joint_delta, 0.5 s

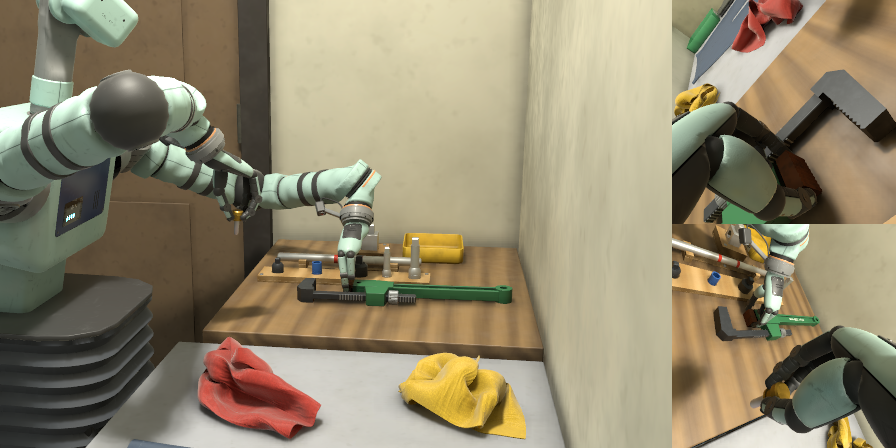R joints 113 55 -74 135 -131 84 -128, 384 -7 196, 0 0 -100, 81 58 0, 6, tips 13 30 104, 20 48 105, 5 49 105. L joints 55 48 -30 85 121 -97 -25, 544 184 22, 0 0 -100, -3 100 0, 19, tips 12 -16 104, 13 -60 105, 5 -36 60. Torso joints 186. Base. Camera 730 -1292 496, -14 96 -23, 99 14 0

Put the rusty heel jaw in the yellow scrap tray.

R500500500500500500500494t500512496i499494497m501492496 L472522504562497515524485t502485497i502514497m500500495 B500500500
